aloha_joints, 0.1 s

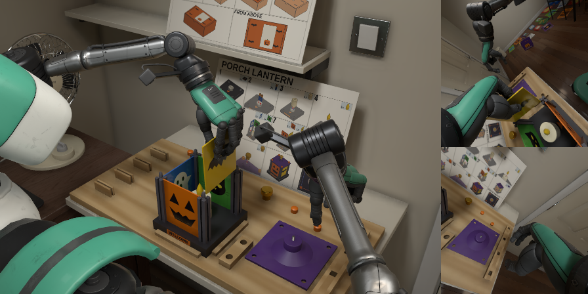R joints 90 77 -68 121 -110 78 -133, 493 -292 1045, 0 0 -100, 100 -6 0, 40, tips 15 19 124, 24 74 126, 7 74 125, -10 40 66, -21 40 59. L joints 109 24 -86 82 122 -70 -42, 489 -53 1087, 5 -2 -100, 14 99 -1, 0, tips 15 -38 125, 22 -52 126, 4 -53 125, -12 -48 122, -28 -49 109. Torso joints 243. Base. Camera -119 -508 1556, 69 51 -52, 59 -81 0
[1.897, 0.419, -1.498, 1.428, 2.121, -1.214, -0.734, 0.00, 0.015, -0.038, 0.125, 0.022, -0.052, 0.126, 0.004, -0.053, 0.125, -0.012, -0.048, 0.122, -0.028, -0.049, 0.109, 1.565, 1.349, -1.184, 2.104, -1.926, 1.355, -2.328, 0.41, 0.015, 0.019, 0.124, 0.024, 0.074, 0.126, 0.007, 0.074, 0.125, -0.010, 0.040, 0.066, -0.021, 0.040, 0.059, 0.243, 0.000, 0.000, 0.000]

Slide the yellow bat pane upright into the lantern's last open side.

[1.890, 0.421, -1.501, 1.437, 2.115, -1.206, -0.731, 0.00, 0.016, -0.048, 0.122, 0.021, -0.046, 0.124, 0.004, -0.054, 0.125, -0.012, -0.046, 0.121, -0.028, -0.049, 0.109, 1.565, 1.349, -1.184, 2.104, -1.926, 1.355, -2.328, 0.42, 0.015, 0.020, 0.124, 0.024, 0.074, 0.126, 0.007, 0.074, 0.125, -0.010, 0.040, 0.066, -0.021, 0.040, 0.059, 0.243, 0.000, 0.000, 0.000]
